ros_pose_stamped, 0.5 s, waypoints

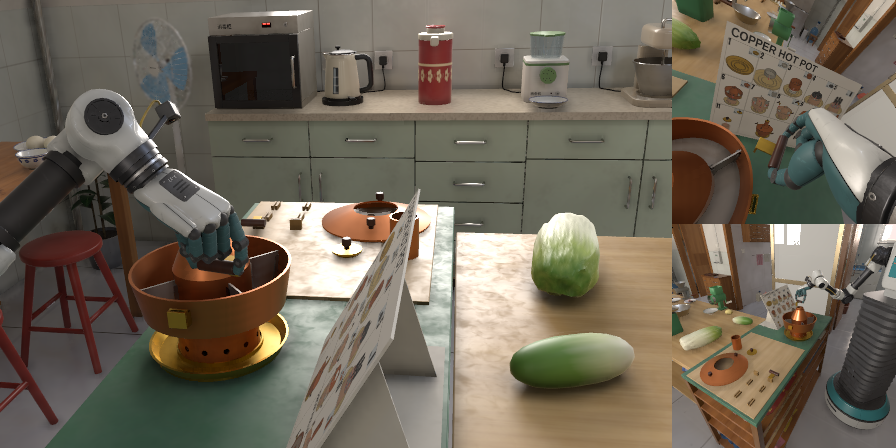R 469 -411 218, 19 9 -98, 43 -90 0, 34, tips 15 13 124, 15 78 125, 7 45 63, -10 43 56, -22 41 51. Base. Camera 89 -1122 567, 59 72 -36, 76 -65 -4
pose: {position: {x: 0.4695, y: -0.4109, z: 0.2178}, orientation: {x: -0.970, y: -0.219, z: -0.102, w: 0.021}}
gripper: {position: 0.0335}
thumb: {thumb_x: 0.0148, thumb_y: 0.0128, thumb_z: 0.1244}
index: {index_x: 0.0151, index_y: 0.0777, index_z: 0.1251}
middle: {middle_x: 0.0067, middle_y: 0.0449, middle_z: 0.0627}
ring: {ring_x: -0.0100, ring_y: 0.0430, ring_z: 0.0558}
little: {little_x: -0.0217, little_y: 0.0414, little_z: 0.0513}
base: {forward: 0.0000, left: 0.0000, turn_left: 0.000}

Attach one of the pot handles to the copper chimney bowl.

pose: {position: {x: 0.4056, y: -0.3730, z: 0.1824}, orientation: {x: -0.939, y: -0.327, z: -0.102, w: 0.037}}
gripper: {position: 0.0186}
thumb: {thumb_x: 0.0163, thumb_y: 0.0377, thumb_z: 0.1203}
index: {index_x: 0.0176, index_y: 0.0541, index_z: 0.1201}
ring: {ring_x: -0.0104, ring_y: 0.0425, ring_z: 0.0560}
little: {little_x: -0.0211, little_y: 0.0408, little_z: 0.0518}
